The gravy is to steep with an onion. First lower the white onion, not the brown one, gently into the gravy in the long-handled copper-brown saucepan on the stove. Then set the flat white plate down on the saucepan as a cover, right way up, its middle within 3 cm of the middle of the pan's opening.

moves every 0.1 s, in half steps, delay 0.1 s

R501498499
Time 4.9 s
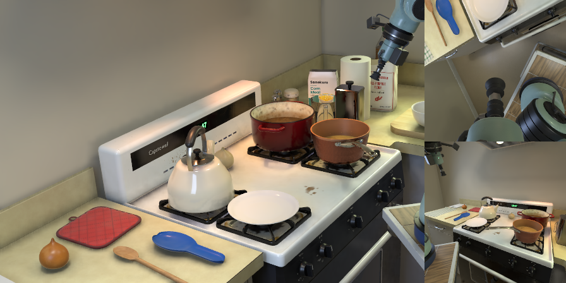C522 R587610605457590506572530563040e696577571

R491500514503502500500
R474502534506504500500
R456504556508506500500
R441506572513506502500
R435508580515508502500
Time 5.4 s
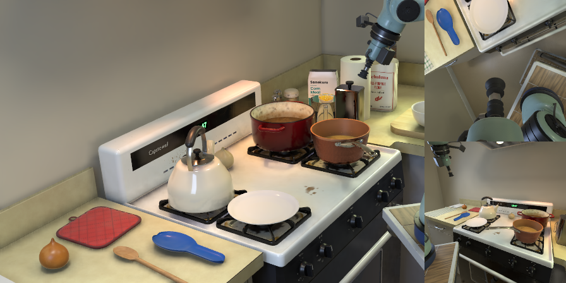C522 R578611616457589513574527562040e686568573

R435508583515508502500e408444502
R433510584515508502500e399446502
R433514584515510502500
R435516583515510502500
R435518580515508502500
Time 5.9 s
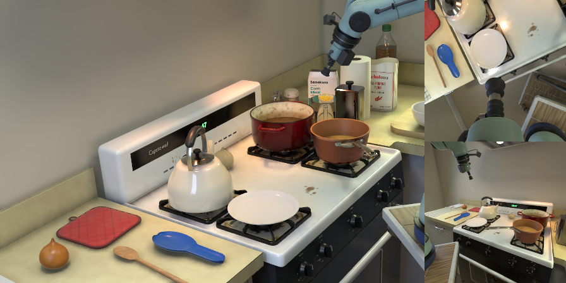C522 R561614637458587527578520559040e664556575

R435520580515508502500
R436524582515510502500
R436528582517510504500
R436530579517508504500
R438536577515508502500
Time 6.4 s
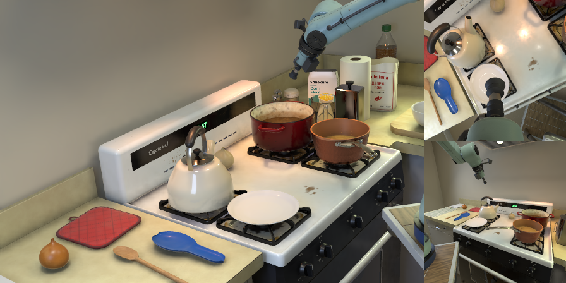C522 R541622662460581543583513554040e624549577

R439540579515510502500
R442546576517510504500
R445552574517510504500
R450558570515508502500
R451562565514506504500
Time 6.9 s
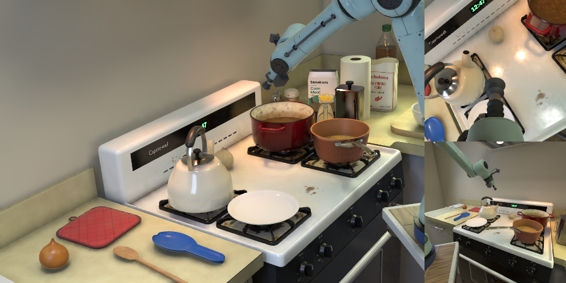C522 R526635681462573557587507548040e594555580

R454566563514504504500
R457568560513502502500
R460572557511498503500
R465574553508496503500
R469576552507494502500
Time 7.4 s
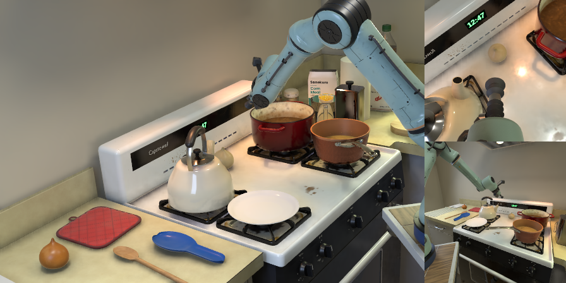C522 R514654698462566565588504548040e565571590

R471578548507490502500
R475580544505488503500
R476582543504486502500
R481580539503486500500e479560567
R484578536501484501500e488556567
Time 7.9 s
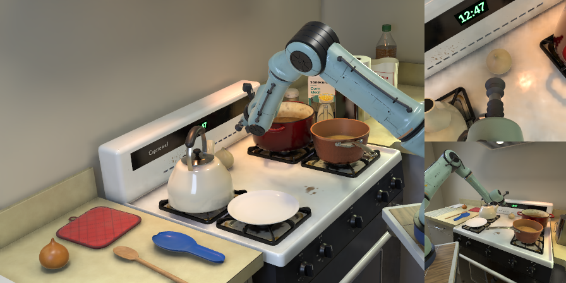C522 R505677711455563563582502557040e551589605

R489568529501484501500e493550558
R492552521500488500500
R497528511500494500500
hold
hold
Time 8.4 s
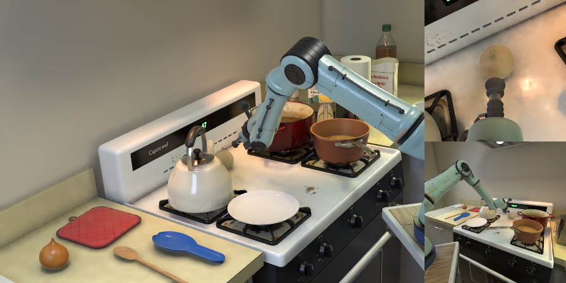C522 R502692717448563559576502565040e549601618

R503496500
hold
R501502499
R496518504
R490534509501498501460
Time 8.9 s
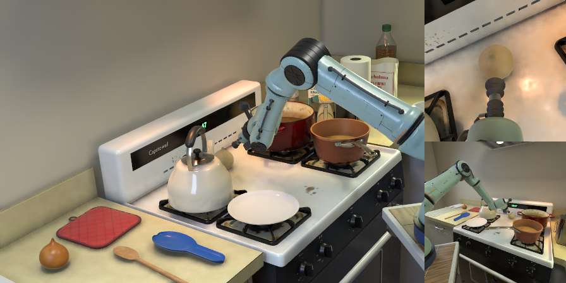C522 R502693718448562559576502565040e549602618

R486542515
R484540515
R485532516
R486520515
R491512511
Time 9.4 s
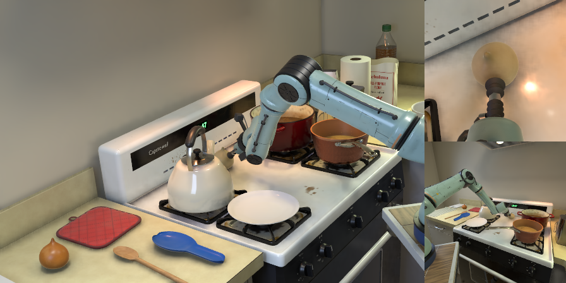C522 R498704723448562558576502565000e545613622

R494508508
R497504505
hold
hold
hold
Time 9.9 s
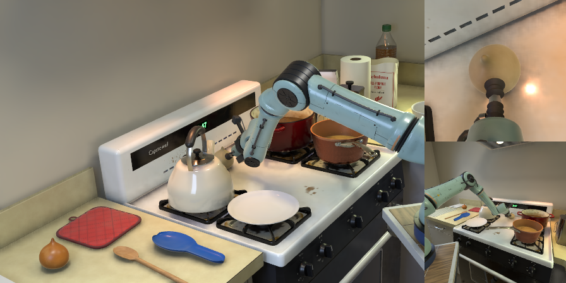C522 R496706724448562558576502565000e544617624

hold
hold
R501494499
R501492499
hold
hold
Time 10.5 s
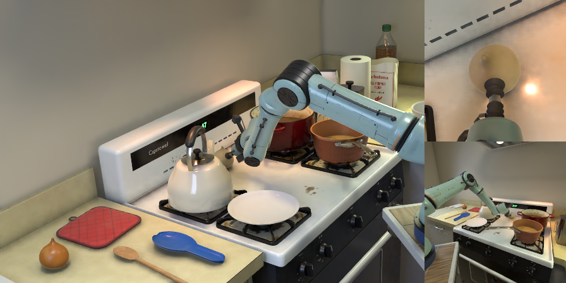C522 R496705724448562558576502565000e544616624

R503494500
R504480499
R504462496
R510440493
R513424494
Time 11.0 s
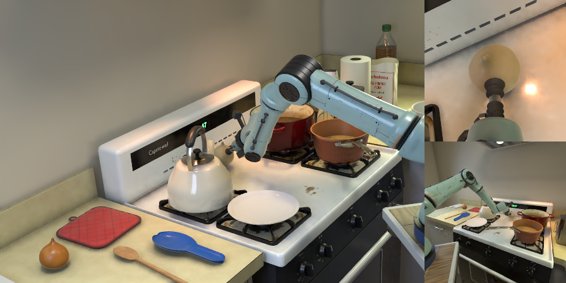C522 R497700724448562559576502565000e546613623

R519414494e541426495
R520412493
R522424494
R517444495
R509468498
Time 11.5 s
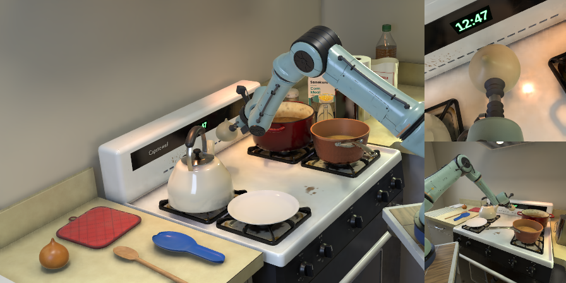C522 R501679722448562559576502565000e555595621

hold
hold
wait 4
R503500500
hold
hold
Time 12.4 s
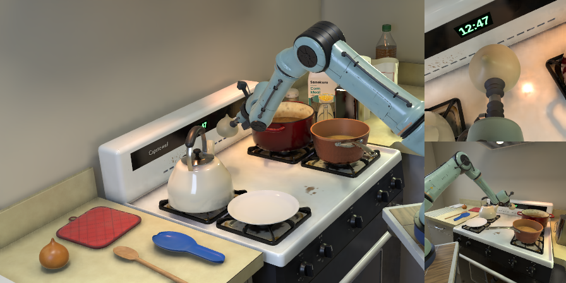C522 R502677722448562558576502565000e557592621

hold
R523484487497504500500
R547468474496508501500
R567454461494510503500
R580450458494510503500
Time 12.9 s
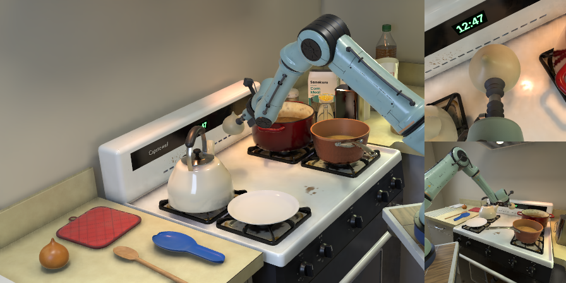C522 R511672717450563559579505562000e562584615

R590448459494512503500
R594452464493516501500
R599458473493518498500
R603466483495520497500
R607474493496522496500
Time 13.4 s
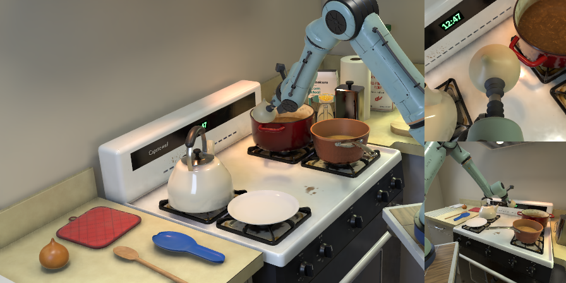C522 R534661708457566562586508551000e573571607

R607480503495524494500
R610488514495526491500
R609494523495528491500
R608498524495528491500
R606500526496528490500
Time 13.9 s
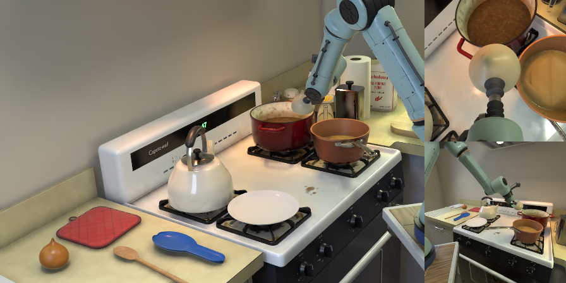C522 R563657711478571567596504528000e581565603

R602510527493528490500
R592524528489524491500
R568544525485518492500
R544562519482512495500
R523572517482506498500
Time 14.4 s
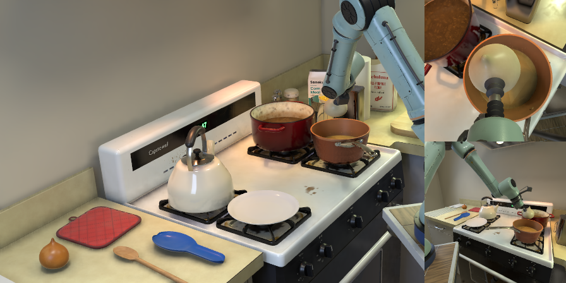C522 R586665718498578562600497507000e583567611

R509572513480500499500
R502572509482500500500
R501566507484500501500e514530555
R500558506486500499500e507530547
R500550503489500499500e507526537
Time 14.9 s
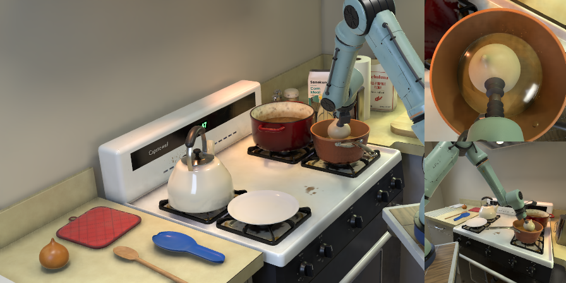C522 R588685721499588548600497506000e589574628

R501542501492500500500e504522531
R501536501493500501500e500520524
R501528499e496518517
R501520499500500500530e492512510
R503512500e494508505
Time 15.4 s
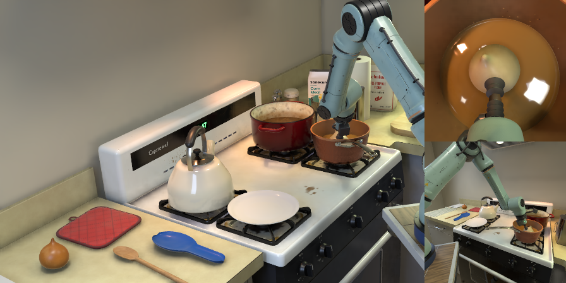C522 R588695721499590543600498506000e589581636

Re497506505
hold
hold
hold
R500482492
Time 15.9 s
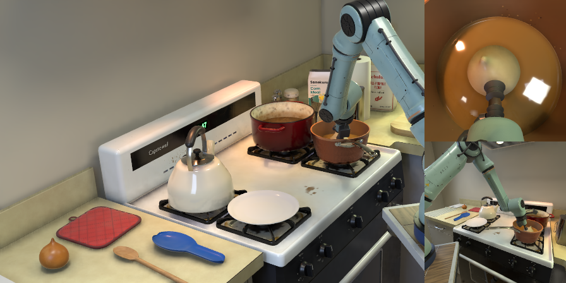C522 R588696721499590543600498506040e588581636

R501458483
R498428480
R494406478
R480406469
R464418457497500500500e512456438
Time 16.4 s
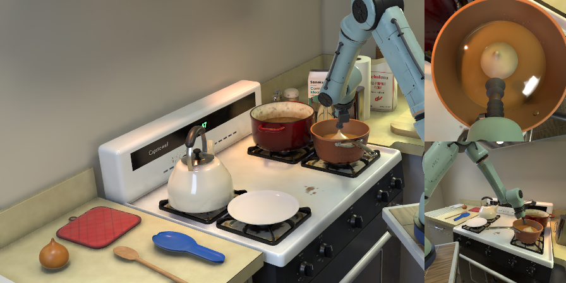C522 R587680717499590543600498506040e594572628

R445448442496500501500
R433480431496500501500
R428496425494502500500
R426502424
R426504424494500500500
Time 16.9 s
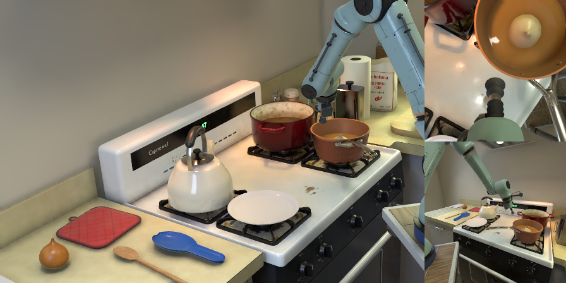C522 R567672698500592539600498506040e589564610

R428504422493500501500
R431502420490502501500
R434502417489502499500
R436502417487500501500
R437504414486500502500
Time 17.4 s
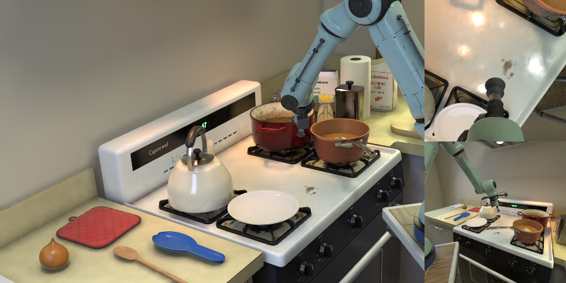C522 R548673676500595530600499505040e584562600

R441504413484500501500
R442504412483500499500
R442506412482502500500
R445512412482502500500
R448522418482500500500
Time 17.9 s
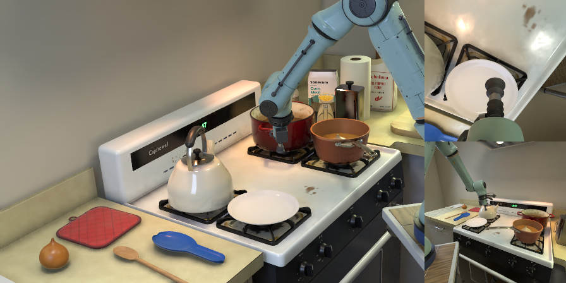C522 R531675652500599515600500504040e581563596

R450534424482500500500e463518498
R457550434483500499500
R463556444486500499500
R475550460490502501500
R484540476493502501500
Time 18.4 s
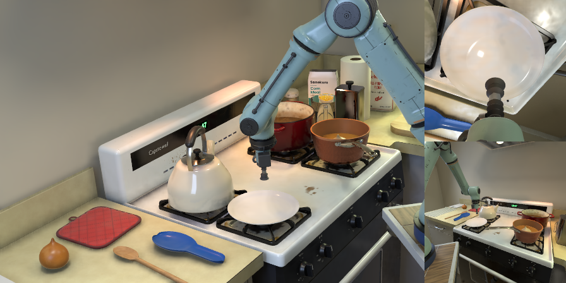C522 R520687636500600502600500504040e572568597

R493520490
hold
R504498499
R504498499
hold
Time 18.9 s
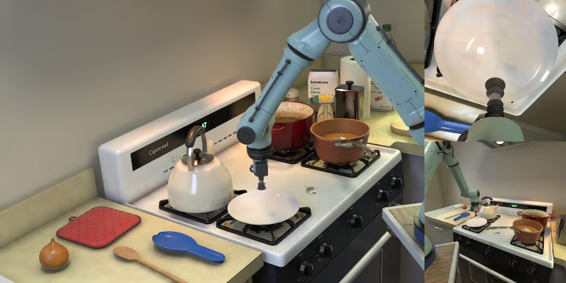C522 R519692634500600500600500503040e568571598

hold
hold
R503494497
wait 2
R503498500
hold
R501510499
R501530499
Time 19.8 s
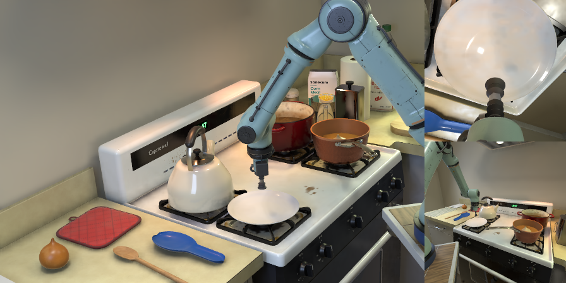C522 R519691635500600500600500503040e569571598

R503546500500500500460
R503556500
R503552500
R501540499
R501528499
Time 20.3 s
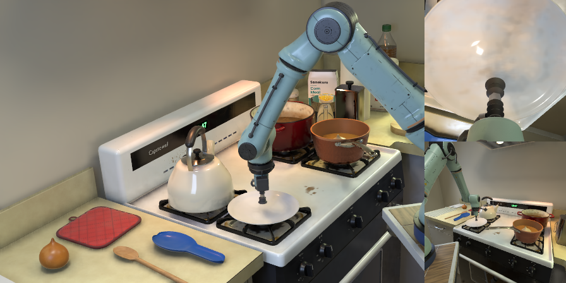C522 R519705635500600500600500503000e560579602

R504520499
R504510499
R501502499
hold
hold
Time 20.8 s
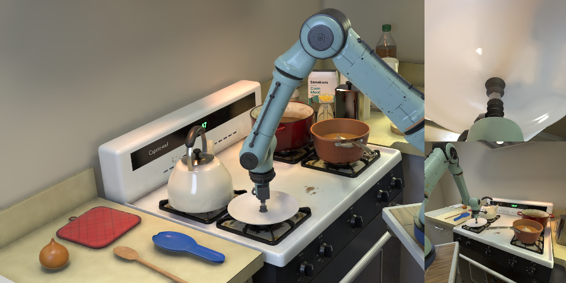C522 R519709635500600500600500503000e558581603

R501484499
R503466500
R504448502
R504434504
R507426507
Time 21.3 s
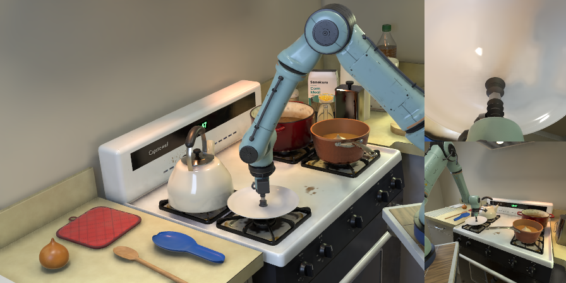C522 R519703635500600500600500503000e562577601

R511426512
R512438511
R510452508
R504472504
R501488501
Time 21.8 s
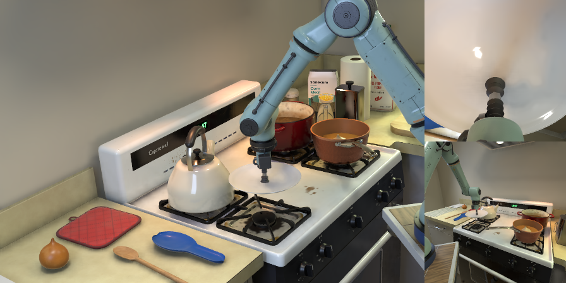C522 R521687637500600500600500503000e573568599

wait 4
R503498500
hold
hold
hold
R515476511
